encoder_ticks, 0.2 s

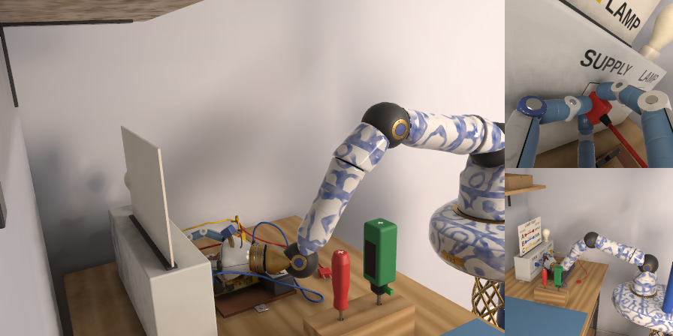R joints 3 69 -2 80 39 -63 73, 785 -191 100, 79 -61 0, -61 -79 -2, 15, tips 0 -5 138, 20 6 144, -20 7 144. Torso joints 526. Base. Camera 1015 659 520, -42 -87 -26, -89 45 -6
2077,2830,2023,2953,2495,1327,2881,15,0,-5,138,20,6,144,-20,7,144,526,0,0,2048

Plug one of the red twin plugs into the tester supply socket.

2081,2838,2022,2938,2492,1332,2881,19,0,-9,139,21,6,144,-21,7,144,526,0,0,2048
